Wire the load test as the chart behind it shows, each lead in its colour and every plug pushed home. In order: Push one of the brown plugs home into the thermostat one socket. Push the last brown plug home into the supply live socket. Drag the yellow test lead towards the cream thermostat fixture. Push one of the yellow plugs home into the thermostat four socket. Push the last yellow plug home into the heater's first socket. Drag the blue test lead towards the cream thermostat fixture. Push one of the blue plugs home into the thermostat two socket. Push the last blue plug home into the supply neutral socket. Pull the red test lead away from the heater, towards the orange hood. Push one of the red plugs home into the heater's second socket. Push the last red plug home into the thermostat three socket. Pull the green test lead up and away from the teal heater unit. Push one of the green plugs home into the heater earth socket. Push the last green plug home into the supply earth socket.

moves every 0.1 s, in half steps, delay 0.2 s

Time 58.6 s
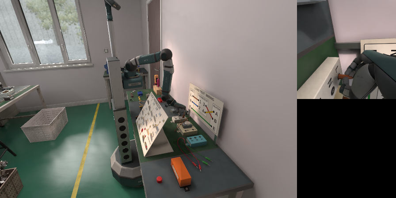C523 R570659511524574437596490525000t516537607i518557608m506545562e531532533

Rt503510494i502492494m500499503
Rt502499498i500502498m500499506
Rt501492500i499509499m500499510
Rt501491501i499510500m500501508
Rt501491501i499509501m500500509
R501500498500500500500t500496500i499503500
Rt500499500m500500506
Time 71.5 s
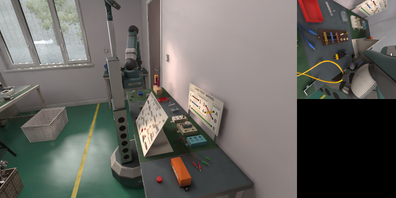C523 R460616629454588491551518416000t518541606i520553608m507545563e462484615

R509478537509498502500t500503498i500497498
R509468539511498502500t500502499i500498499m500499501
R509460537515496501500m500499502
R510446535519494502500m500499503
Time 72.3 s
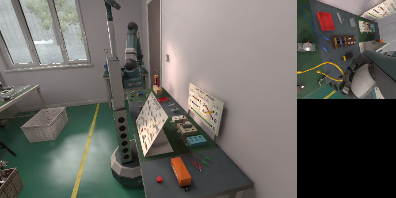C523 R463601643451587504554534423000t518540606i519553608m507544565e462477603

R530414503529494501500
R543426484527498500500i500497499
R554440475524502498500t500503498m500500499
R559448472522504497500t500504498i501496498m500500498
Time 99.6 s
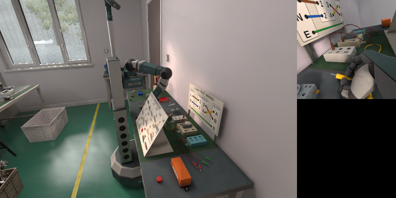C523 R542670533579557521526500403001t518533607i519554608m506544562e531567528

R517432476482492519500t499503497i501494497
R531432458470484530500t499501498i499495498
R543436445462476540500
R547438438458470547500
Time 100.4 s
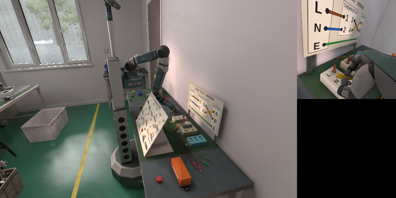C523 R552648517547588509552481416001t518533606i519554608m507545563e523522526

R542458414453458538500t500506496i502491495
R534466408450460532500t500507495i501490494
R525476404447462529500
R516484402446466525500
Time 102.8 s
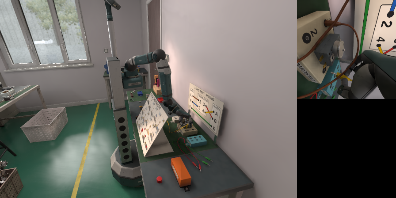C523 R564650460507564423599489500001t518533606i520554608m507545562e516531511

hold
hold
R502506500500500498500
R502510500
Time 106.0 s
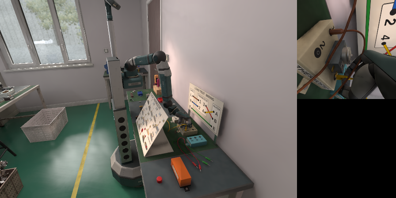C523 R563657463505573432599486493001t517534607i519554609m507545563e517533511

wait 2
Rt502507496i502493495m500500502
Rt501500498i500504498m500500504
Rt501495501i499511499m500498508
Rt500493501i498512499m499499509
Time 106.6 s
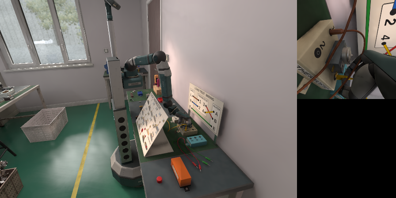C523 R563657463505573432599486493001t517534607i519554609m507545564e517533511

Rt500493502m499499507
Rt500497499m500501505
Rt500500499i500501500
Ri500499500m500501503
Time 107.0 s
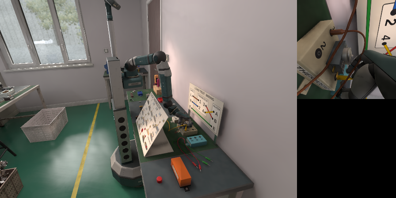C523 R563657464505573432599486493013t517527608i517566607m506543573e517534511

hold
hold
hold
hold
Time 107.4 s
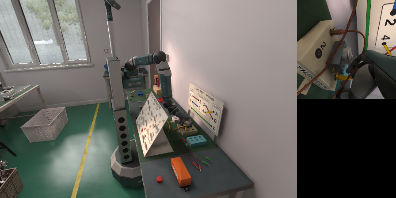C523 R563657464505573432599486493012t517527607i517566607m506543575e517534511

hold
R501502498508500506500
R499502496514502515500
R499504494517502519500m500501501
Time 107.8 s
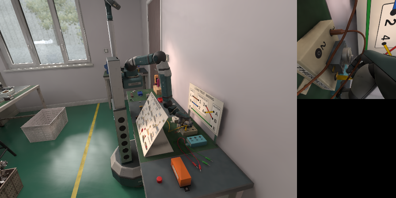C523 R563657464505573432599486493012t517528607i517566607m506543575e517534511

R499504494516500517500
R499502496511500512500
hold
R501502498
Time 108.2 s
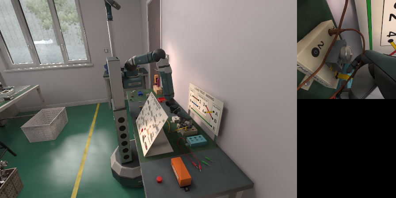C523 R563658463496580441600499491012t517528607i517566607m506544574e516530512

hold
Rt500505500i500496501m500500501
hold
Ri500495500
Ri501494500
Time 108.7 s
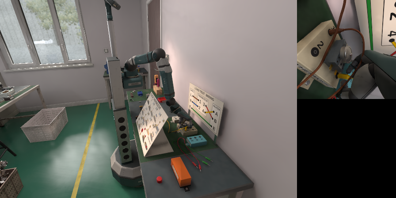C523 R563658463495581441600500491009t517530607i518564608m506543573e516529512

Rt500501500i501494500
Rt500501500i500495500
Rt500502500i500494500
Rt500503500i500500499
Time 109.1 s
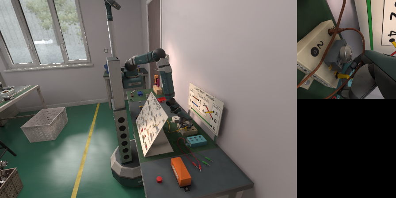C523 R563658463495581441600500491003t517533607i518558609m506543573e516529512

Rt501501499i501497498m500500501
Rt501508496i502491495m500500499
Rt502513493i503485492m500500497
Rt502515492i503485491m500500497
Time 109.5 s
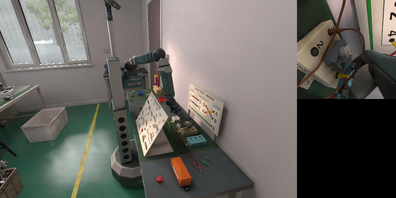C523 R563658463495581442600500491001t518534607i519557608m507543573e516529512

Ri503485491m500500497
Rm500500497
Rm500500497
Rm500500497
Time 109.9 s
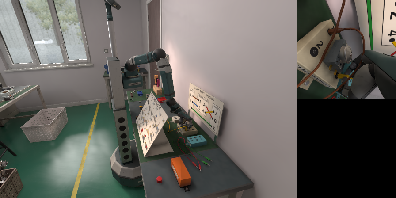C523 R563658463495581442600500491000t518535606i519556608m507543569e516529512

hold
Rm500500497
hold
hold
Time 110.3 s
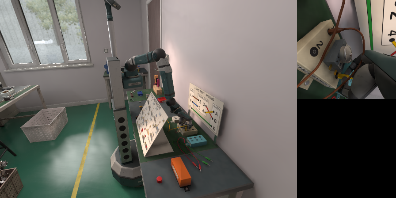C523 R563658463495581442600500491000t518536606i519556608m507544566e516529512

R498502500t501514492i503484490m500501498
R498508500
R496514501
R494518501
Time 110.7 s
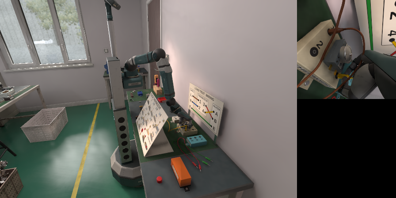C523 R563658463495581442600500491000t518536606i519556609m507544564e516529512

R494518501
R494518499
R495522497
R495522497
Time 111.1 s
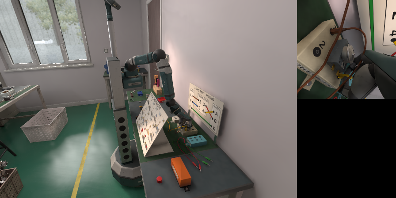C523 R563659463495581441600499491000t518536605i519556609m507545563e517531512

R498524499
hold
R498522500
hold
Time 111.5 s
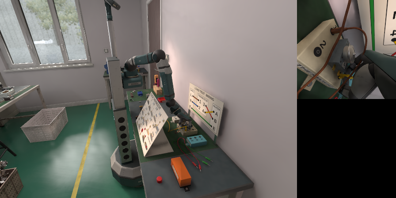C523 R563660463495581441600499491000t517536604i519556608m507545563e517531511

R496522501
hold
R496522499
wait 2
R496514499
R498506499
R498500499
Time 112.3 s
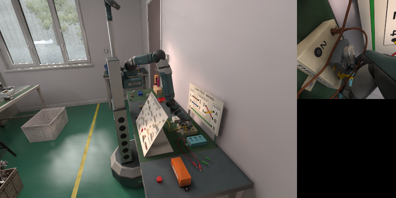C523 R563660463495581441600499491000t516536604i519556608m507545563e517532512

R500496498
R500496498
hold
hold
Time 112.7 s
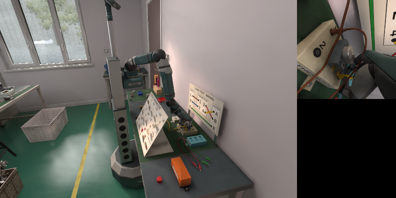C523 R563659463495581442600500491000t517536605i519556609m507545563e517530512

hold
hold
R498498499
R497498497
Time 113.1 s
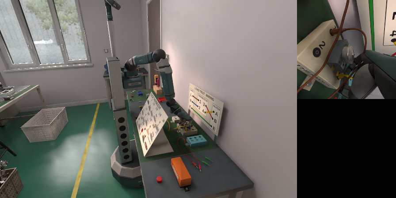C523 R563659463495581442600500491000t518535605i519556609m507545563e517530512

hold
hold
Rt501513494i502486490m500500501
Rt500505499i501495495m500499505
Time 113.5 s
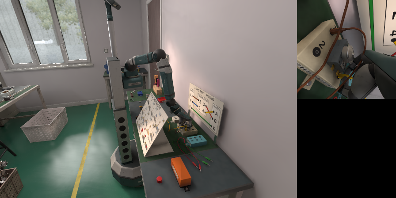C523 R563659463495581442600500491000t518536605i519556609m507545563e516530512

R500498498t499496501i499506498m500498508
Rt499492501i499510499m500500507
Rt499491501i498510499m499500508
Rm499501508
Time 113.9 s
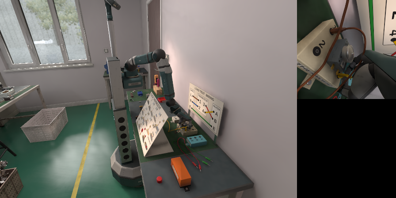C523 R562659463494581442600500491001t518534606i519559608m507543568e516530512

Rt500498500i499502500m499501508
Rm500502507
hold
Ri500499500m500503505
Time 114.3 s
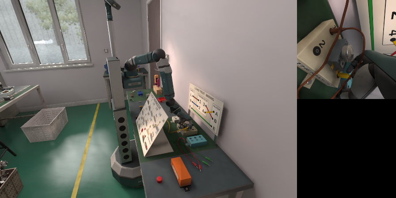C523 R562659463495581442600500491012t517527606i517567608m506542574e516530512

hold
hold
hold
Rm500503504
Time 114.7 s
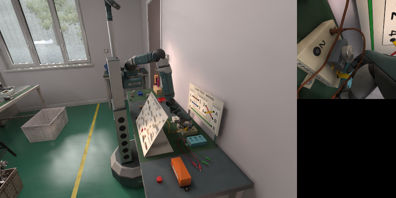C523 R562658463495581441600500491012t518528606i517566608m506543575e516530512

hold
Rm500503503
Rm499503503
hold
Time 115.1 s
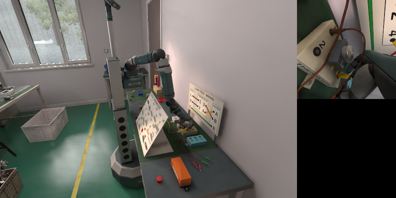C523 R562658463495581441600500491012t518528606i517566608m506543575e516530512

hold
hold
hold
R502484500m500502503
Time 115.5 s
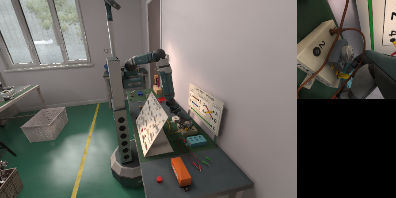C523 R562658463495581441600500491012t518528606i517566608m506544575e516530512

R502464501
R503446503m500501502
R500436508m500500499
R496428511m500498498
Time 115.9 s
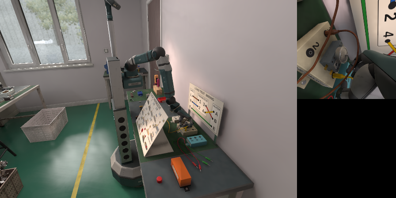C523 R563653463495581442600500491013t518528606i517566608m506546577e516526513

R492424518502500500500m500498497
R477422540504502499500m500499499
R458424565508502498500m500499499
R442438585510502498500
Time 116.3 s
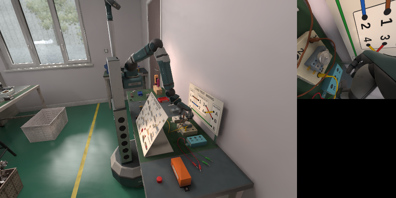C523 R562638467495582442600500492012t518528606i517566608m506544575e512513517

R431456600512502497500
R426478606512502499500
R426496606513500501500
R429514603517498510500
